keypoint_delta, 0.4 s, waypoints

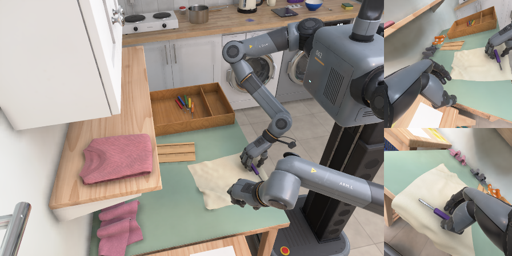R 223 858 763, 0 100 0, -95 -1 -30, 24, tips 17 27 123, 25 67 125, 6 67 125, -14 68 121. L 139 718 495, 12 98 13, 78 -1 -63, 40, tips 17 -19 123, 26 -75 125, 6 -75 125, -13 -40 67. Base. Camera 1699, -3 64 77, 100 5 0

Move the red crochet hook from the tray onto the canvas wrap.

R499483500506499501498499498t500500500i500500500m500500500r500499500 L500500500496501504503500498t500500500i500501500m500501500r500500500 B500500500
